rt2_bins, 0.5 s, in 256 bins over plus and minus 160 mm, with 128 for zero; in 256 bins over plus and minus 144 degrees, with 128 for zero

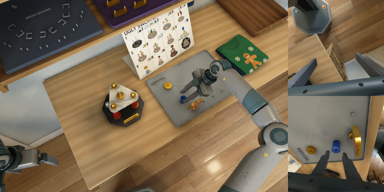R 646 -372 71, -1 46 -89, -100 -1 0, 42. L 405 297 241, 0 0 -100, 0 100 0, 128. Base. Camera 238 -85 1054, 42 -7 -91, -19 -98 -1

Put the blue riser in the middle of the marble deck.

0 129 128 97 128 128 128 171 128 128 128 128 128 128 0 128 128 128
